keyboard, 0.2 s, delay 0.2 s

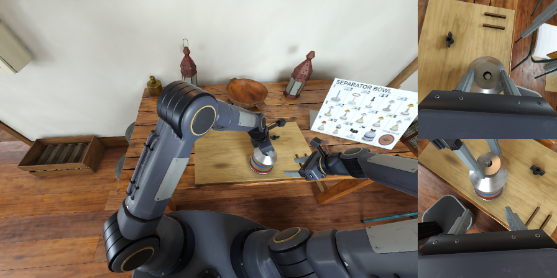R 342 593 295, -36 86 37, 72 0 70, 72. L 267 601 387, 52 85 6, 13 0 -99, 54. Base. Camera 755, 0 81 59, 100 0 0

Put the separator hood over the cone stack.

L> z18
